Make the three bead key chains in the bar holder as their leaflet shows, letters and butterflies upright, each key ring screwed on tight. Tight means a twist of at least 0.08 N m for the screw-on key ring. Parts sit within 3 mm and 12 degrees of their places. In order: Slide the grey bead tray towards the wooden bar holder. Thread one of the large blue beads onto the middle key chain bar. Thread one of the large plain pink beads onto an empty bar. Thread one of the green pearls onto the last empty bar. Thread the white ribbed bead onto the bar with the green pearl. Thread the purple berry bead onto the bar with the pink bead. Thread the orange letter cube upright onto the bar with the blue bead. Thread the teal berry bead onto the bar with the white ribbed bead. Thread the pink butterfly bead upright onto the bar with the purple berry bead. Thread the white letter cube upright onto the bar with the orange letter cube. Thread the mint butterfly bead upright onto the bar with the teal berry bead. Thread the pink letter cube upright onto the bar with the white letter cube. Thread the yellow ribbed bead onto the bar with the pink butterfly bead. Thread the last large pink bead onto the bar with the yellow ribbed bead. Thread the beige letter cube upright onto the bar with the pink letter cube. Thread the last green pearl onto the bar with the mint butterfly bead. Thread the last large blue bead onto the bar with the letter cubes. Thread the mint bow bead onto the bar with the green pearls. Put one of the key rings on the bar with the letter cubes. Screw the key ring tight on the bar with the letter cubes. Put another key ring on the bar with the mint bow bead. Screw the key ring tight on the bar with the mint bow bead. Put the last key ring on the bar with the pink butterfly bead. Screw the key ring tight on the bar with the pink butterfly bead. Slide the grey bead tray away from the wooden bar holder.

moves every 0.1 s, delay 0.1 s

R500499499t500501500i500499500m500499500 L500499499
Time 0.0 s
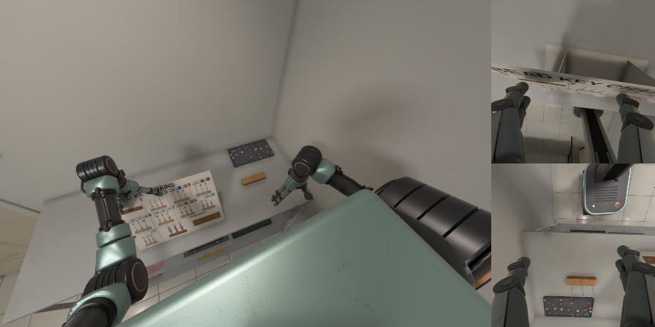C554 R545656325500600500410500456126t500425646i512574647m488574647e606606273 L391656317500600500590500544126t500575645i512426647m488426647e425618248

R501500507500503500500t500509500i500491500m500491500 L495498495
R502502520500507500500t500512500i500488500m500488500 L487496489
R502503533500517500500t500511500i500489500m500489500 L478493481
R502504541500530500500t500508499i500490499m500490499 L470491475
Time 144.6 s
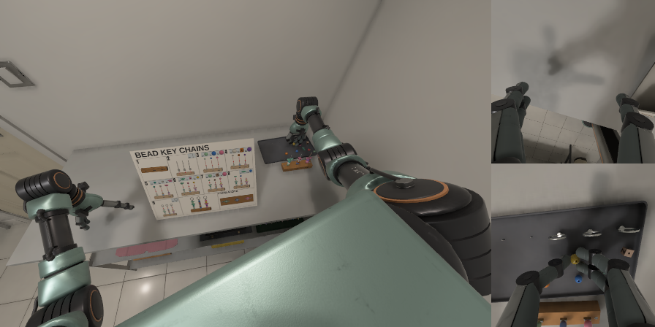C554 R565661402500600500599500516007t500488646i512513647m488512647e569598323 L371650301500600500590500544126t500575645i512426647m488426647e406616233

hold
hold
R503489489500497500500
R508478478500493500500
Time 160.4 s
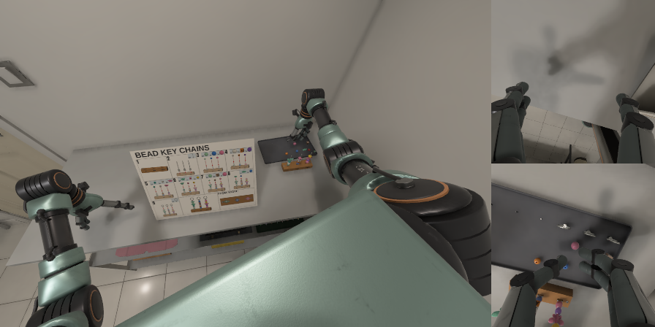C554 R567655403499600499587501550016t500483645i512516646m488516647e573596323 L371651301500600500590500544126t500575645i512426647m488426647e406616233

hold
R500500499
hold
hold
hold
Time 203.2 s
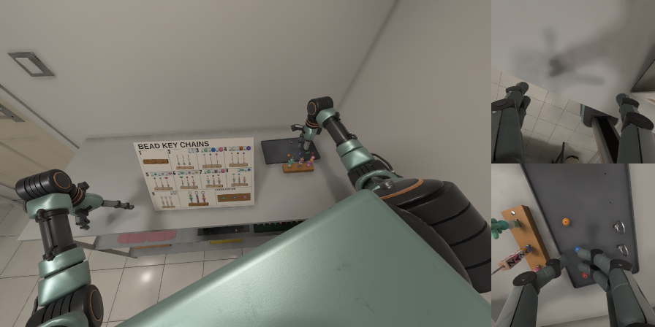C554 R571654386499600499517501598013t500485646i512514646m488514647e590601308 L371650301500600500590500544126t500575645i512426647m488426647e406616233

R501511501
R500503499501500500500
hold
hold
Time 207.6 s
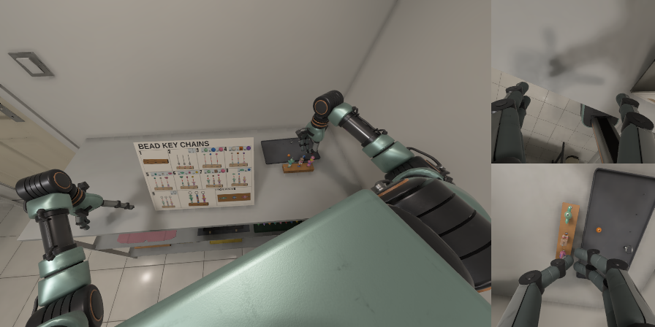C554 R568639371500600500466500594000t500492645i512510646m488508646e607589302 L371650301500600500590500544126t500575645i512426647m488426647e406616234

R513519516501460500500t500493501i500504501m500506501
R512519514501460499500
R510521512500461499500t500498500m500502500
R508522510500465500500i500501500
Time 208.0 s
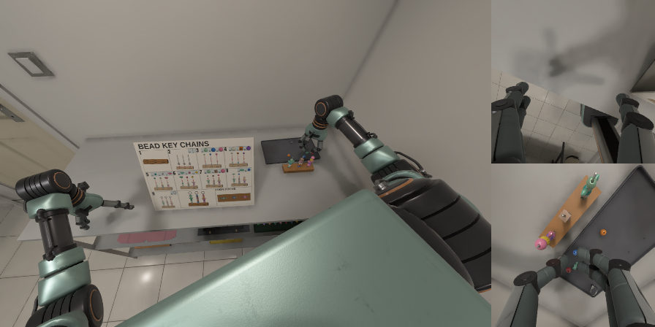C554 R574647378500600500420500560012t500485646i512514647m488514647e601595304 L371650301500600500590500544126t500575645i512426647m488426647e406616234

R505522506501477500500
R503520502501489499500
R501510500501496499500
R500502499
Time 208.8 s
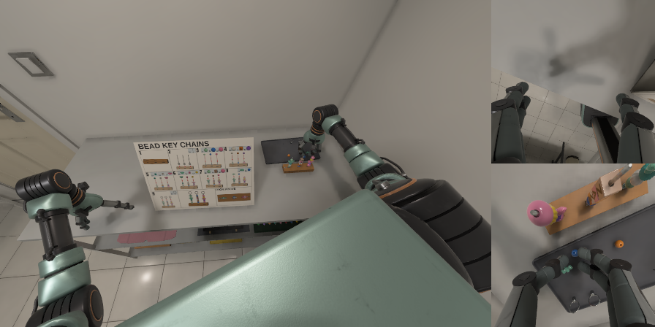C554 R576658382500600500404500527013t500485646i512515647m488514647e595600305 L371650301500600500590500544126t500575645i512426647m488426647e406616233

hold
hold
R500498499
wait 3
R498493500500516500500
R496487502500533500500
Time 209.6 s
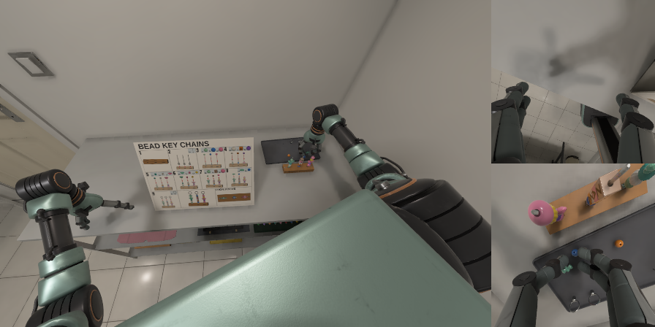C554 R576658382500600500405500530013t500485646i512515647m488514647e595600305 L371650301500600500590500544126t500575645i512426647m488426647e406616233

R495486503500540500500
R495490503501540500500
R496498502501533500500
R497505501500522500500
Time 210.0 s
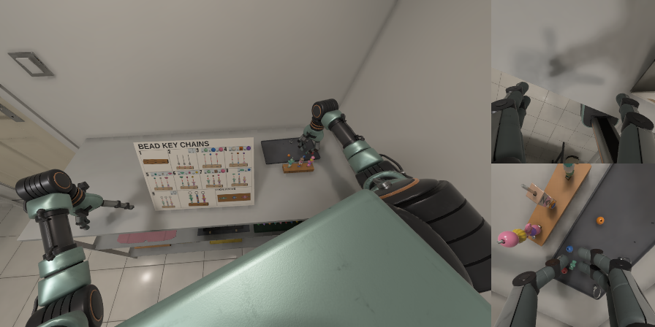C554 R574653384500600500437500578013t500485646i512515647m488514647e595599306 L371650301500600500590500544126t500575645i512426647m488426647e406616233

R499505500500511500500
hold
R500499499500501500500
hold
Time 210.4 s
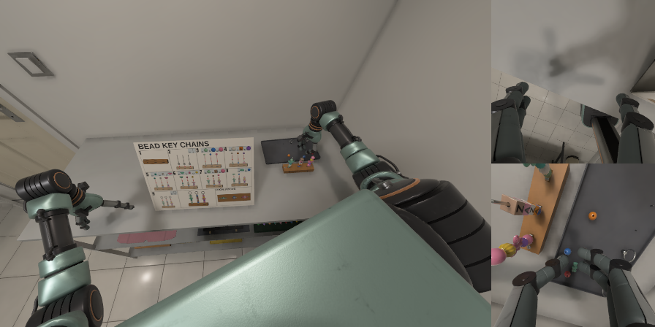C554 R574655384500600500449500586013t500485646i512515647m488514647e593600307 L371650301500600500590500544126t500575645i512426647m488426647e406616233

hold
R500505498
R500512498
R500513499
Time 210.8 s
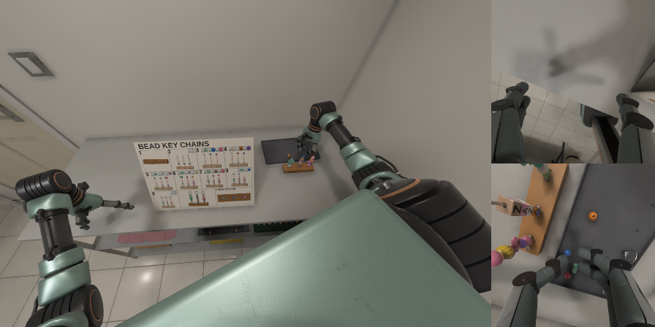C554 R574657384500600500450500586013t500485646i512515647m488514647e592601307 L371650301500600500590500544126t500575645i512426647m488426647e406616233

R500509499
R500504499
hold
R500499499
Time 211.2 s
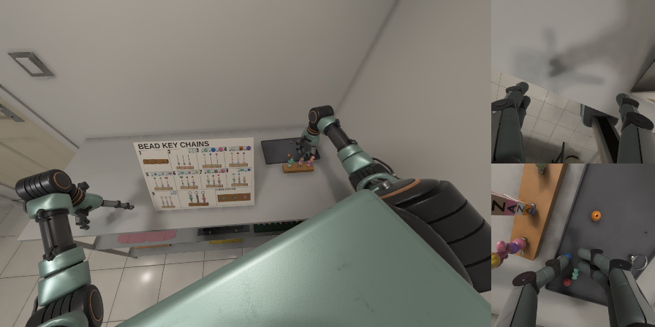C554 R574661384500600500450500586013t500485646i512515647m488514647e591602306 L371650301500600500590500544126t500575645i512426647m488426647e406616233

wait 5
R500499499
R500500499
hold
hold
R500499498
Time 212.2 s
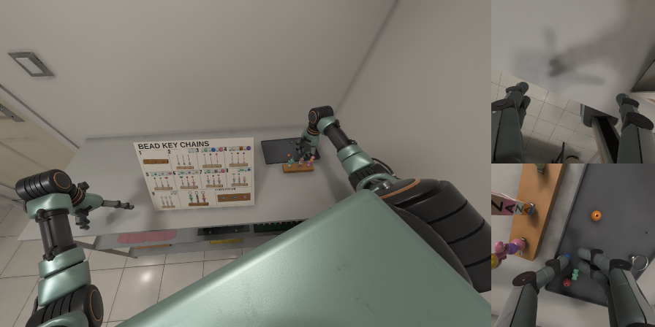C554 R574661384500600500450500586013t500485646i512515647m488514647e591602306 L371650301500600500590500544126t500575645i512426647m488426647e406616233

R500500498
R500500499
R500499499
hold
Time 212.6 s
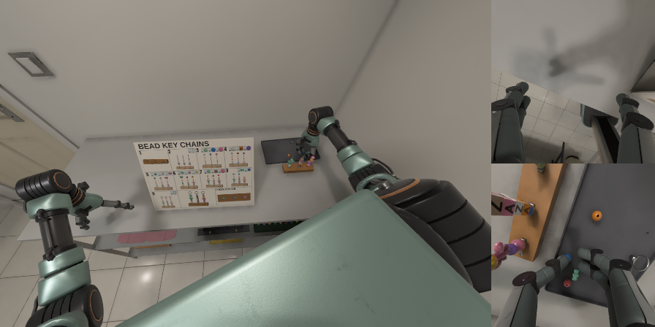C554 R574662384500600500450500586013t500485646i512515647m488514647e591602306 L371650301500600500590500544126t500575645i512426647m488426647e406616234

hold
hold
hold
Rt500499500
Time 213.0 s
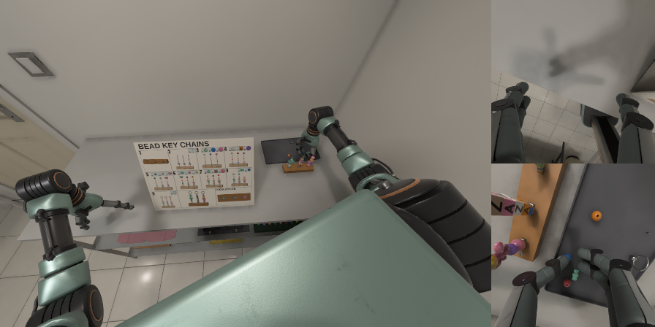C554 R574661384500600500450500586013t500485646i512515647m488514647e591602306 L371650301500600500590500544126t500575645i512426647m488426647e406616234

hold
R500499500
R500498502500499500500
R499498503
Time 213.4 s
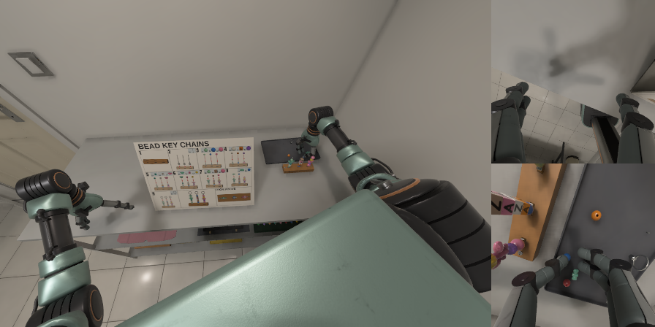C554 R574661385500600500449500586013t500484645i512515647m488514647e590602306 L371650301500600500590500544126t500575645i512426647m488426647e406616234

R499498503
hold
hold
hold
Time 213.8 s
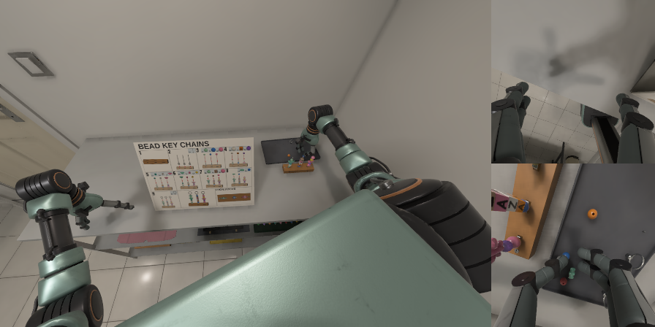C554 R574661386500600500449500586013t500484646i512515647m488514647e589602307 L371650301500600500590500544126t500575645i512426647m488426647e406616233

R500497498
R500492499
R500487501
R500488501
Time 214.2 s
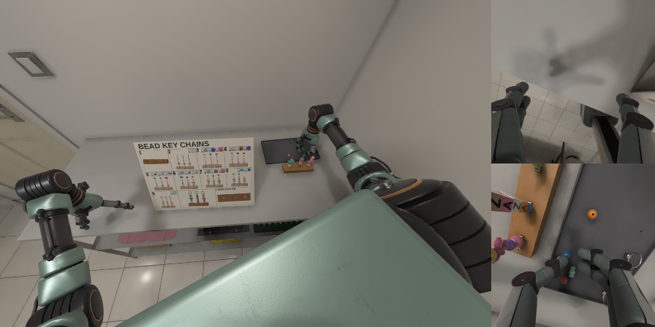C554 R574659386500600500449500586014t500484646i512515647m488514647e590602307 L371650301500600500590500544126t500575645i512426647m488426647e406616233

hold
hold
R500498499500503500500
R500496497500516500500
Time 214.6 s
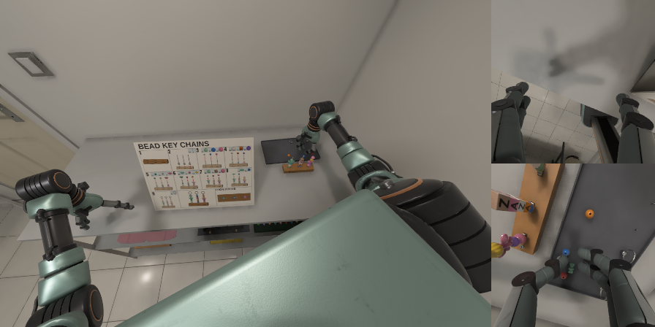C554 R574657386500600500449500586014t500484646i512515647m488514647e590601308 L371650301500600500590500544126t500575645i512426647m488426647e406616233

R501495495500530500500
R502495495500537500500
R502495495500540500500
R502496495500540500500
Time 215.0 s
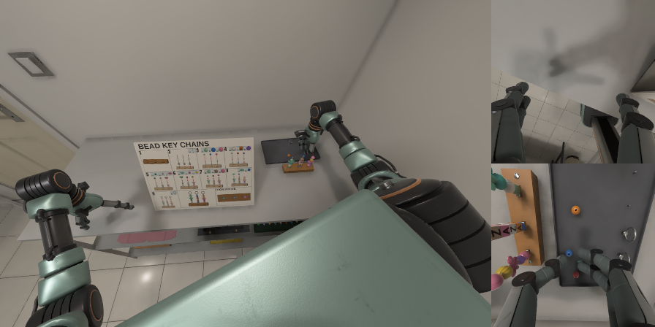C554 R574656385500600500492500600014t500484646i512515647m488514647e592600307 L371650301500600500590500544126t500575645i512426647m488426647e406616233

R501497495500539500500
R501498495500539500500
R501501495500539500500
R501506497501531500500
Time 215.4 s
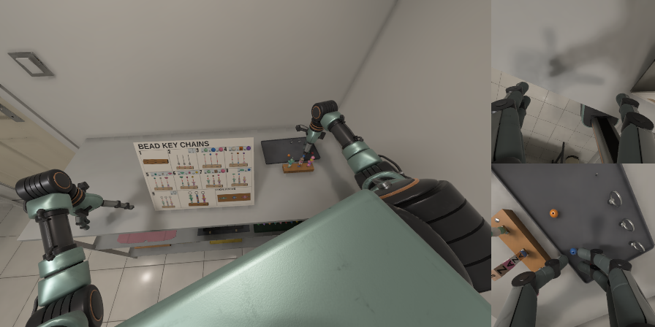C554 R575655383500600500549500587014t500484646i512515647m488514647e594600306 L371650301500600500590500544126t500575645i512426647m488426647e406616233

R500508498501522500500
R500506498500512500500
hold
hold
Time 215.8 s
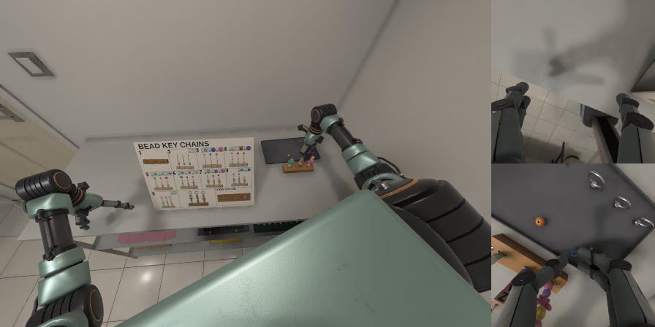C554 R575658383500600500572500570014t500484646i512515647m488514647e594601305 L371650301500600500590500544126t500575645i512426647m488426647e406616233

hold
R500506499
R500512499
R499513499
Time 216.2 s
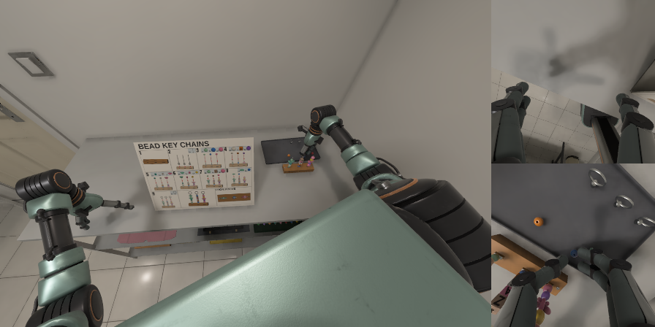C554 R575660383500600500572500570014t500484646i512515647m488514647e593601305 L371650301500600500590500544126t500575645i512426647m488426647e406616234

R500510499
R500505499
hold
R500499499
